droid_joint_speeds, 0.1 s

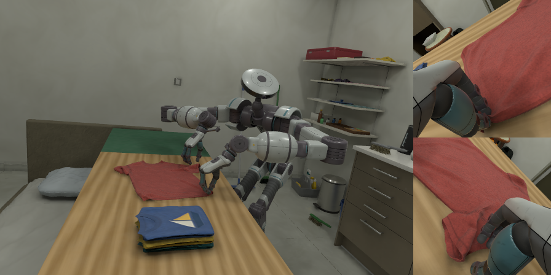R joints 117 48 -80 133 57 -97 91, 612 -105 43, -12 3 -99, 98 -17 -12, 36, tips 22 30 153, 30 87 155, 6 86 154. L joints 123 54 -89 102 71 -55 29, 824 202 29, 0 0 -100, -90 43 0, 0, tips 22 -46 154, 31 -63 155, 7 -59 154. Torso joints 274. Base. Camera 1770 971 551, -74 -64 -22, -67 74 11

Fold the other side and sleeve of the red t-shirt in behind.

[-0.07, -0.01, -0.03, -0.04, -0.04, 0.03, -0.02, 0.69, 0.000, 0.000, 0.000, 0.000, 0.000, 0.000, 0.000, 0.000, 0.000, 0.00, 0.00, 0.00, 0.00, 0.00, 0.00, 0.00, 1.00, 0.000, 0.000, 0.000, 0.000, 0.000, 0.000, 0.000, 0.000, 0.000, 0.000, 0.000, 0.000, 0.00]
